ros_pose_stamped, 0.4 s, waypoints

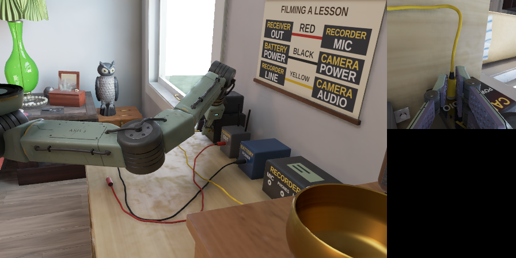R 836 33 852, 14 49 -86, 15 85 51, 12. Base. Camera 245 -853 1241, 49 80 -35, 86 -51 5
pose: {position: {x: 0.8358, y: 0.0328, z: 0.8523}, orientation: {x: 0.091, y: 0.960, z: 0.262, w: 0.050}}
gripper: {position: 0.0116}
base: {forward: 0.0000, left: 0.0000, turn_left: 0.000}

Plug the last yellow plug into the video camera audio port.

pose: {position: {x: 0.8465, y: 0.0311, z: 0.8503}, orientation: {x: 0.099, y: 0.958, z: 0.261, w: 0.060}}
gripper: {position: 0.0000}
base: {forward: 0.0001, left: -0.0001, turn_left: 0.000}
